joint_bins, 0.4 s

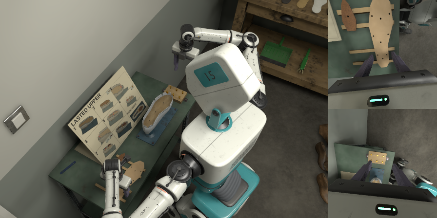R joints 110 49 -92 96 -76 101 -57, 467 -256 204, 0 0 -100, -96 -26 0, 78. L joints 86 97 -98 136 82 -82 -32, 273 381 24, 0 0 -100, -95 -32 0, 68. Torso joints 305. Base. Camera -216 607 1359, 41 -43 -81, -71 -70 1

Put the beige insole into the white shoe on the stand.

128 128 128 128 128 128 128 156 127 128 127 128 127 129 128 55 128 128 128 128
